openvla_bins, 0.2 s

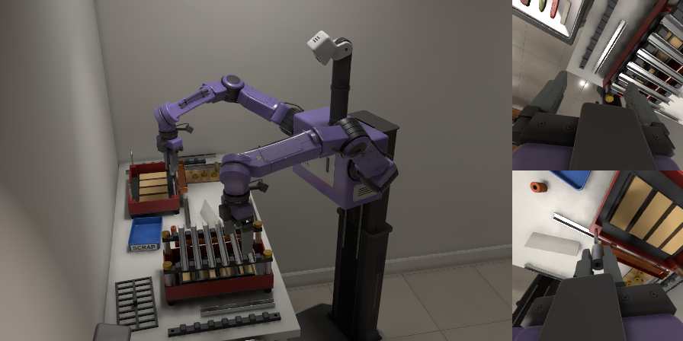R -317 -14 1967, 1 89 46, -74 -30 60, 20. L -49 185 1407, 1 89 46, -49 -40 78, 94. Base. Camera 1975, -1 -89 -46

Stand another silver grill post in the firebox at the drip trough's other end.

128 130 129 128 128 128 39 128 128 128 128 128 128 255 128 128 128
